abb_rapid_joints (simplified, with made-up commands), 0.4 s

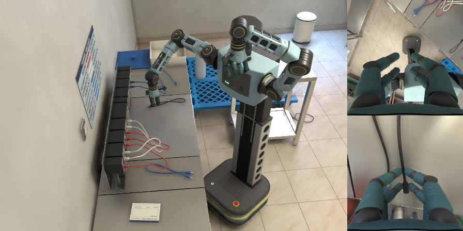R joints 60 97 -93 104 85 -57 -59, 322 -508 937, 0 0 -100, 39 92 0, 2, tips 18 -13 132, 19 6 132, -19 13 131, -19 -12 131. L joints 168 30 -119 83 -27 115 -40, 319 154 1500, 0 0 -100, 0 -100 0, 22, tips 19 19 131, 19 -19 131, -19 -19 131, -19 19 132. Torso joints 837. Base. Camera 1258 905 2325, -46 -59 -67, -76 65 -6
T_ROB_R: MoveAbsJ [60.0,97.2,-93.4,103.9,84.8,-56.6,-59.1], v10, fine, tool0;
T_ROB_R: g_MoveTo 2.5;
T_ROB_R: Set_thumb [18.3,-13.0,132.3];
T_ROB_R: Set_index [18.6,5.6,131.8];
T_ROB_R: Set_middle [-18.6,13.4,130.8];
T_ROB_R: Set_ring [-18.6,-11.7,131.0];
T_ROB_L: MoveAbsJ [168.3,29.5,-119.4,82.6,-27.1,115.4,-40.2], v10, fine, tool0;
T_ROB_L: g_MoveTo 21.6;
T_ROB_L: Set_thumb [18.6,18.8,131.1];
T_ROB_L: Set_index [18.6,-18.9,131.1];
T_ROB_L: Set_middle [-18.6,-19.4,131.3];
T_ROB_L: Set_ring [-18.6,19.4,131.5];
Set_torso [836.9];
Set_base [0.0,0.0,0.0];

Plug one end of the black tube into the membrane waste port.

T_ROB_R: MoveAbsJ [71.5,109.2,-82.6,121.5,89.0,-76.9,-58.2], v300, fine, tool0;
T_ROB_R: g_MoveTo 0.0;
T_ROB_R: Set_thumb [18.3,4.4,124.8];
T_ROB_R: Set_index [18.6,-16.6,119.8];
T_ROB_R: Set_middle [-18.6,-5.7,122.3];
T_ROB_R: Set_ring [-18.6,8.2,121.8];
T_ROB_L: MoveAbsJ [168.2,29.5,-119.4,82.6,-27.2,115.3,-40.3], v10, fine, tool0;
T_ROB_L: g_MoveTo 22.0;
T_ROB_L: Set_thumb [18.6,19.2,131.6];
T_ROB_L: Set_index [18.6,-19.5,131.2];
